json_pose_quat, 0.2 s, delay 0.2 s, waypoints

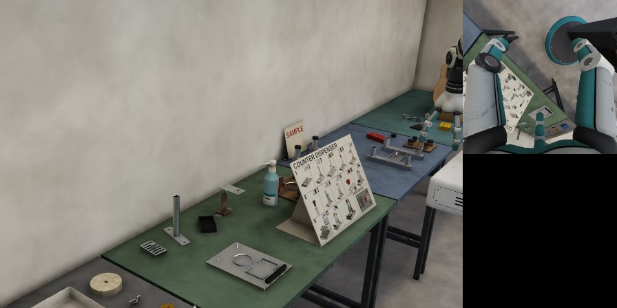R 268 -268 397, 0 -1 -100, 2 100 -1, 156, tips 0 -86 147, 81 -27 147, 50 69 147, -50 69 147, -81 -27 147. Base. Camera -163 1404 943, 57 -74 -37, -78 -62 3
{"arm": {"position": [0.268, -0.268, 0.397], "rotation": [0.001, 0.010, 1.000, -0.004], "gripper": 0.156, "thumb": [0.000, -0.086, 0.147], "index": [0.081, -0.027, 0.147], "middle": [0.050, 0.069, 0.147], "ring": [-0.050, 0.069, 0.147], "little": [-0.081, -0.027, 0.147]}, "base": [0.000, 0.000, 0.000]}

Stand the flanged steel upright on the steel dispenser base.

{"arm": {"position": [0.342, -0.290, 0.449], "rotation": [0.004, 0.040, 0.999, -0.013], "gripper": 0.127, "thumb": [0.000, -0.073, 0.147], "index": [0.065, -0.022, 0.147], "middle": [0.041, 0.056, 0.147], "ring": [-0.040, 0.056, 0.147], "little": [-0.065, -0.022, 0.147]}}
